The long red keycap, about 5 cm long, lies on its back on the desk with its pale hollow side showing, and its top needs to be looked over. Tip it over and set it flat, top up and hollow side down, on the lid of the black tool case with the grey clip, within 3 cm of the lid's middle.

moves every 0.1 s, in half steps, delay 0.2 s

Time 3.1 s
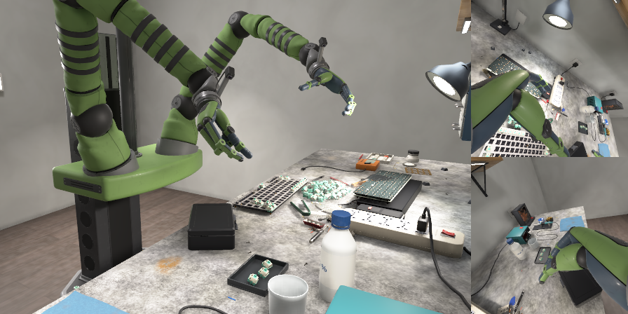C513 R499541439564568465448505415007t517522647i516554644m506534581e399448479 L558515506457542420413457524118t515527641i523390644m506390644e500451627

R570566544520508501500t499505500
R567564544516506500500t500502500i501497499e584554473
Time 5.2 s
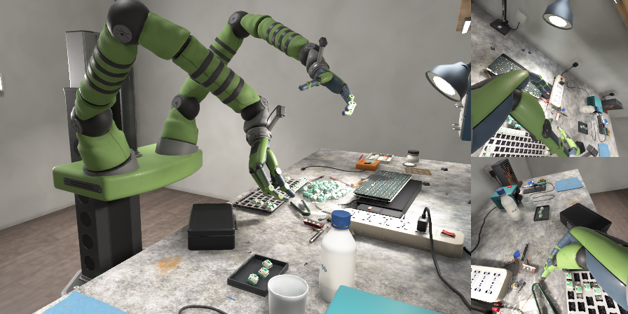C513 R528570458560577477439525425000t516530646i515555644m506534582e434470470 L558515507457542420413457524118t515527641i523390644m506390644e500451627

R518510478501500498500
R532520461
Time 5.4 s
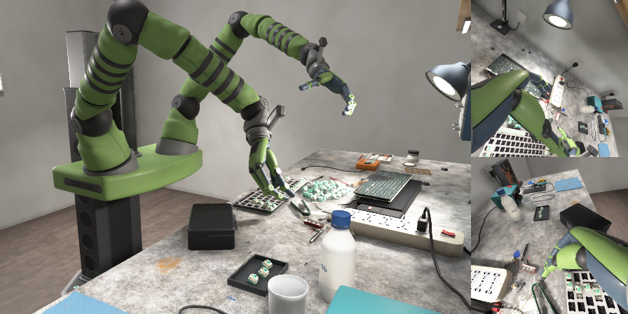C513 R528570458560577477439525425000t516530646i515555644m506534582e434470470 L558515507457542420413457524118t515527641i523390644m506390644e500451627

R539526452504502498500
R541530450
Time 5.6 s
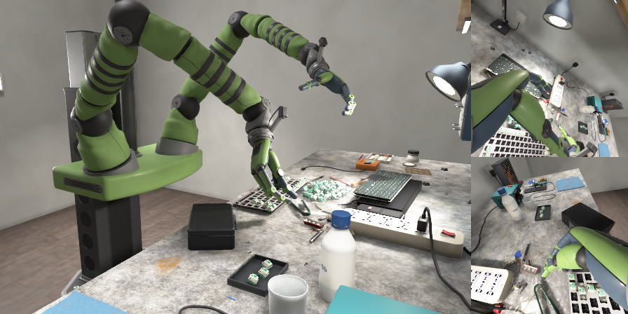C513 R529571456560577477439525425000t516530646i515555644m506534582e435471470 L558515507457542420413457524118t515527641i523390644m506390644e500451627

R537534455503502497500
R525536469
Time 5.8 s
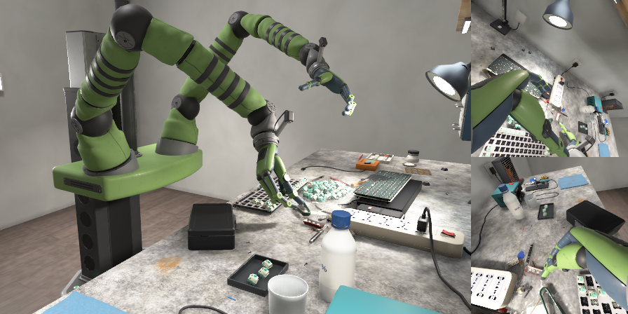C513 R533573451560577478438526426000t516530646i515555644m506534582e436474468 L558515507457542420413457524118t515527641i523390644m506390644e500451627

R515538481
R508532491
